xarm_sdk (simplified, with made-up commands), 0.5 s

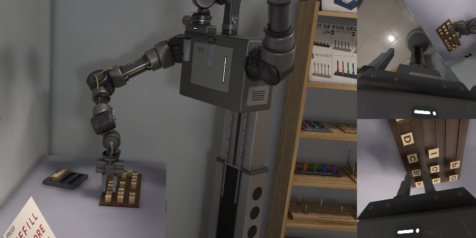R 417 -231 802, 0 0 -100, -80 60 0, 30. L 299 105 1378, 0 0 -100, 0 -100 0, 110. Camera 1383 1297 1562, -63 -74 -24, -77 63 8
right.set_servo_cartesian([417.1, -230.8, 801.9, -179.9, 0.0, -126.7])
right.set_gripper_position(230)
left.set_servo_cartesian([298.8, 104.6, 1378.2, 180.0, 0.0, 0.0])
left.set_gripper_position(850)

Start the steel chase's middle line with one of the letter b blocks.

right.set_servo_cartesian([416.1, -231.2, 784.9, -179.9, 0.0, -126.7])
left.set_servo_cartesian([298.9, 104.8, 1378.1, 179.9, 0.0, 0.2])
